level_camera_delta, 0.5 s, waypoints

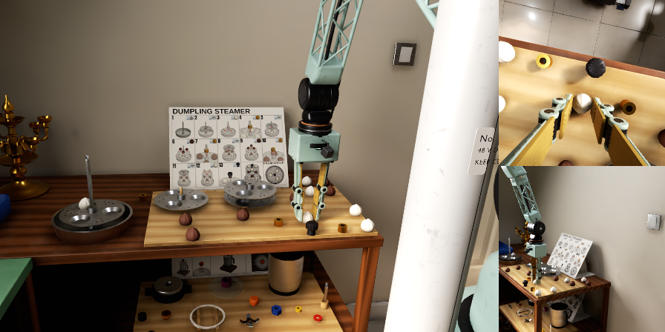R 184 499 1076, 0 100 0, -98 0 -22, 36. Camera 546, 1 32 95, 100 -3 0

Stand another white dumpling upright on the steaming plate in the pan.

R500466500500500500494
